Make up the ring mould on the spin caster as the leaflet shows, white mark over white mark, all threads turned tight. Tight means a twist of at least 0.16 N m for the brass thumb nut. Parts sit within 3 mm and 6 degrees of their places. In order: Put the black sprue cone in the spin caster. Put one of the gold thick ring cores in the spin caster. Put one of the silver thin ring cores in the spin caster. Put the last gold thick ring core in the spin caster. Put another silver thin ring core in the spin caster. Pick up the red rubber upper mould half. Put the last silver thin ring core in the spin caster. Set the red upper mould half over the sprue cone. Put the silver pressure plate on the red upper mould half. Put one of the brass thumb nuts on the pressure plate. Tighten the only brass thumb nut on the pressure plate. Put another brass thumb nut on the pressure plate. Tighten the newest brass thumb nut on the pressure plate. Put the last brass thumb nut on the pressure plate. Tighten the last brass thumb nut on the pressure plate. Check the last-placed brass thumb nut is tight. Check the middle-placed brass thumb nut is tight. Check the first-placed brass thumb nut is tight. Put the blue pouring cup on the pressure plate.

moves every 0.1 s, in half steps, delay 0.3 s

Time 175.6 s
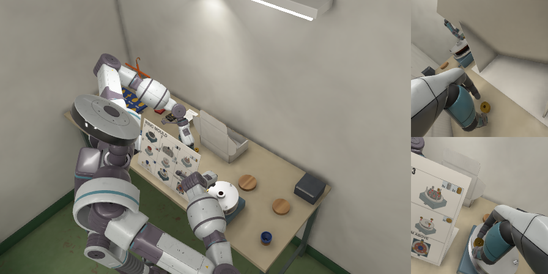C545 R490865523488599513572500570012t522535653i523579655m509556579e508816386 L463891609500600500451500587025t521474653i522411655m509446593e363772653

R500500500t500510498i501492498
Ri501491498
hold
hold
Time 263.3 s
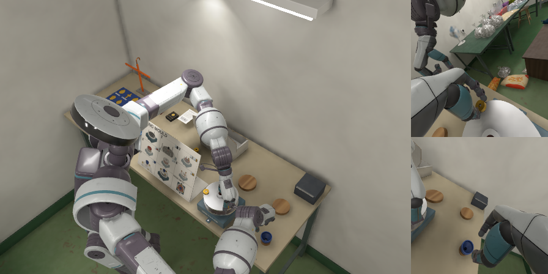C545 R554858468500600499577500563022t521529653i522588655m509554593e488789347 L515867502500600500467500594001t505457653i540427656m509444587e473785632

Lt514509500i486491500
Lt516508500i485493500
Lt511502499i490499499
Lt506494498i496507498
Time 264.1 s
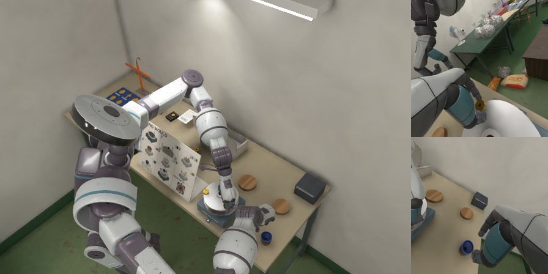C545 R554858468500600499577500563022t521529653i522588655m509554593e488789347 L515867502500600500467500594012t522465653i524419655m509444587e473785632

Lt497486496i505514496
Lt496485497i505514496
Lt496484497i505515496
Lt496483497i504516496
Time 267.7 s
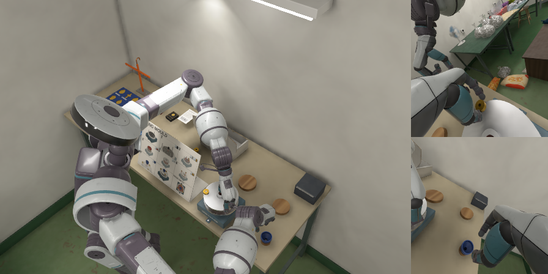C545 R554858468500600499577500563022t521529653i522588655m509554593e488789347 L515867502500600500467500594015t515466654i530417656m509444587e473785632

Lt499486497i502514497
Lt498487497
Lt498487497i504514497
Lt497486497i505514497
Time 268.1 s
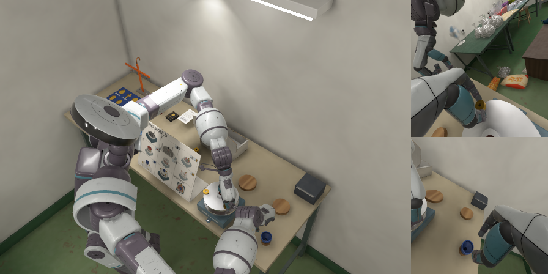C545 R554858468500600499577500563022t521529653i522588655m509554593e488789347 L515867502500600500467500594011t522464653i523420655m509444587e473785632

Lt496485497i505515496
Lt496483497i505515496
Lt497482497i504516496
Lt499482498i503516496
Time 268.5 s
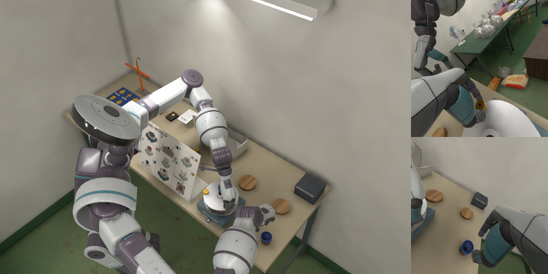C545 R554858468500600499577500563022t521529653i522588655m509554593e488789347 L515867502500600500467500594010t517463653i529421656m509444587e473785632

Lt501483498i500516496
Lt497496500i503504500
Lt496499500i503501500
Lt496501500i504499500
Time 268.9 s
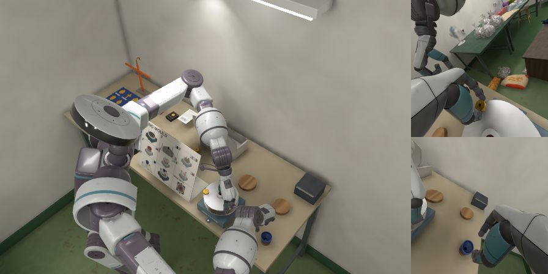C545 R554858468500600499577500563022t521529653i522588655m509554593e488789347 L515867502500600500467500594002t508458653i537425655m509444587e473785632

Lt499503500i501496500
Lt506507500i495493500
Lt513509500i487491500
Lt516508500i484493500
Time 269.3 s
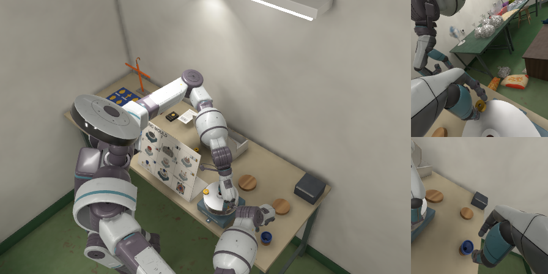C545 R554858468500600499577500563022t521529653i522588655m509554593e488789347 L515867502500600500467500594002t503457653i542426656m509444587e473785632

Lt513503499i489498499
Lt507495499i495506499
Lt503488498i499512498
Lt502486497i501514497
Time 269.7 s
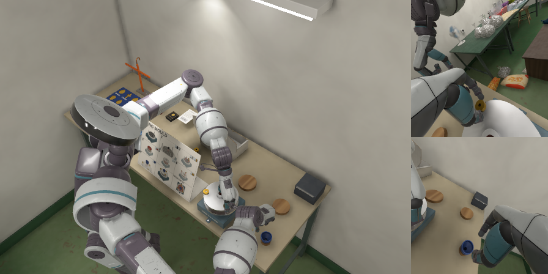C545 R554858468500600499577500563022t521529653i522588655m509554593e488789347 L515867502500600500467500594016t518466653i526416656m509444587e473785632

Lt498487497i502514497
Li503513497
Lt497486497i505514497
Lt496485497i505514496
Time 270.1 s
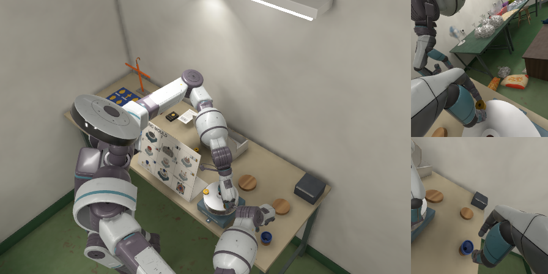C545 R554858468500600499577500563022t521529653i522588655m509554593e488789347 L515867502500600500467500594011t522463653i523420655m509444587e473785632

Lt496484497i506515496
Lt496483497i504516496
Lt498482497i503516496
Lt500482498i501516496
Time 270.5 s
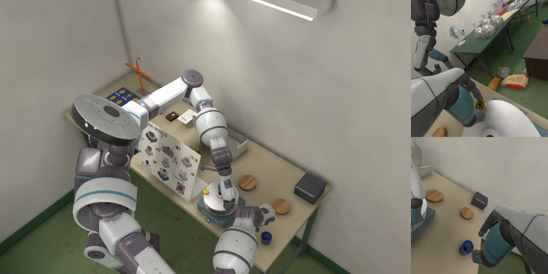C545 R554858468500600499577500563022t521529653i522588655m509554593e488789347 L515867502500600500467500594010t516463653i529421656m509444587e473785632

Li499516496
Lt496497500i503502500
Lt495500500i504499500
L503504499t497501499i503497499
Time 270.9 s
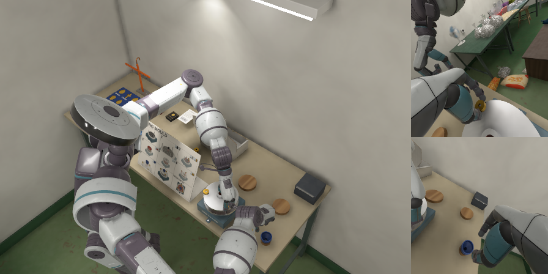C545 R554857468500600499577500563022t521529653i522588655m509554593e488789347 L515867502500600500467500594003t507458654i538426656m509444587e473785632

Lt503505499i497494499
Lt511509500i490491500
Lt516510500i485492500
Lt515505500i487496500
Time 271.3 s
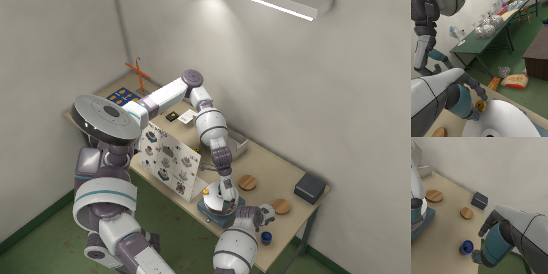C545 R554858468500600499577500563022t521529653i522588655m509554593e488789347 L515867501500600500467500594004t503458653i541424655m509444587e473785632

Lt509498499i492503499
Lt504490498i498510499
Lt502486497i501514498
Lt499486497i502514497
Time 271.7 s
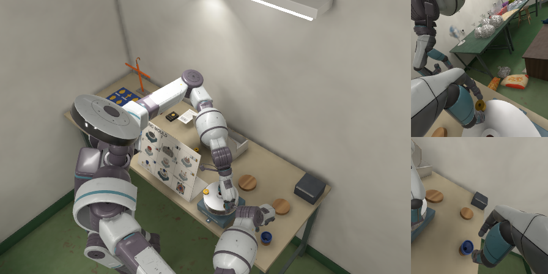C545 R554857468500600499577500563022t521529653i522588655m509554593e488789347 L515867502500600500467500594016t520467653i525416655m509444587e473785632

Lt498486497
Lt498486497i504514496
Lt497485497i505515496
Lt497484497i506515496
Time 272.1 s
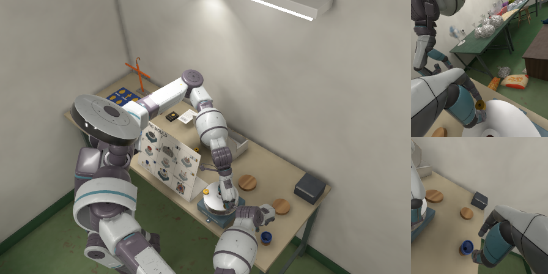C545 R554858468500600499577500563022t521529653i522588655m509554593e488789347 L515867501500600500467500594012t521464653i524419655m509444587e473785632

Lt497483497i505516496
Lt499483497i504516496
Lt500483498i501516497
Lt502484498i499515496
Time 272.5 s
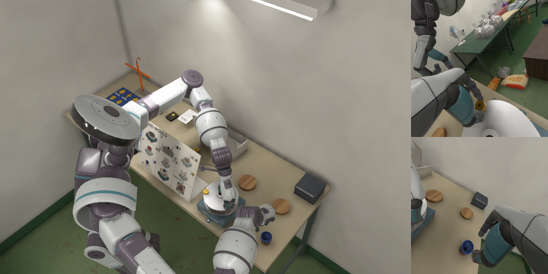C545 R554858468500600499577500563022t521529653i522588655m509554593e488789347 L515867501500600500467500594008t513462653i531422655m509444587e473785632

Lt497497500i502502500
Lt496500500i504499500
Lt496501500i504498500
Lt500504500i500496500
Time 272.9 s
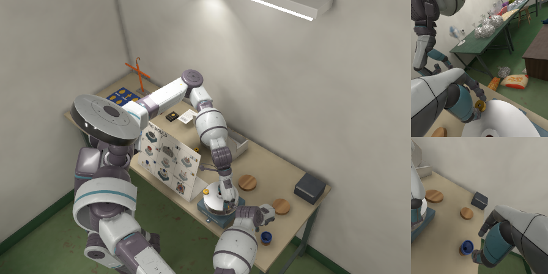C545 R554857468500600499577500563022t521529653i522588655m509554593e488789347 L515867502500600500467500594000t506456653i538427655m509444587e473785632

Lt508508500i494492500
Lt515509500i487491500
Lt516508500i485493500
Lt511502499i489499499
